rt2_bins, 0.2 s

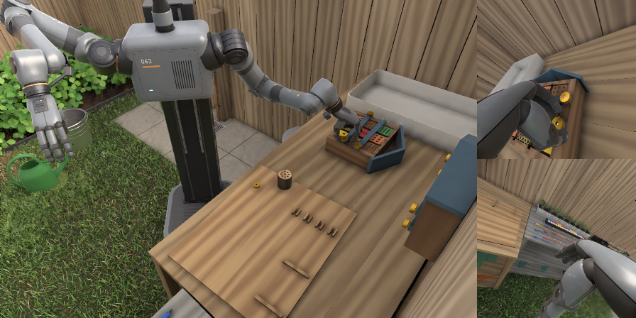R 451 -261 354, 0 1 -100, 94 34 1, 96, tips 17 -13 122, 29 106 123, 6 107 125, -18 107 121. L 213 628 101, 2 -1 -100, -7 -100 1, 33, tips 17 -22 123, 26 -71 124, 6 -72 125, -13 -40 66. Base. Camera 1196 233 946, -73 -1 -68, 3 100 -5

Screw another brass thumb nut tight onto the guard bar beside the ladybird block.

0 128 128 128 128 128 128 0 128 128 128 128 128 128 128 128 128 128 128 128 128 130 129 128 128 203 168 128 128 128 128 128 128 128 128 128 128 128 128 128 128 128
